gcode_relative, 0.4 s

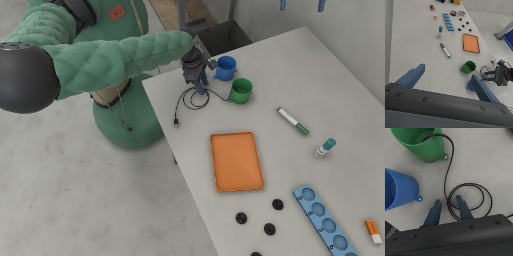R 574 -114 18, 32 4 -95, 14 -99 0, 37. L 785 135 271, 31 -66 -68, -89 -46 4, 110. Camera 830 -667 793, -23 43 -87, 88 48 0

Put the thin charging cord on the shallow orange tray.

T1 G91 G1 X0.4 Y0.7 Z0.4 A-0.1 B0.2 C0.0 S32.8
T2 G91 G1 X-0.7 Y0.7 Z0.2
